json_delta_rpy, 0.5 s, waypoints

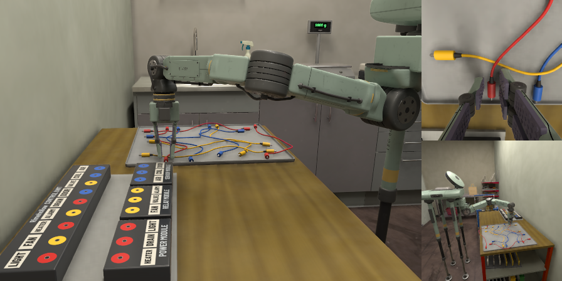R 802 -166 31, 0 7 -100, -100 -2 0, 22. Base. Camera 768 894 357, -9 -96 -27, -100 9 0

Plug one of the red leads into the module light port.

{"arm": {"position": {"x": 0.0, "y": 0.5, "z": -5.6}}, "base": {"forward": -0.1, "left": -0.2, "turn_left": 0.0}}
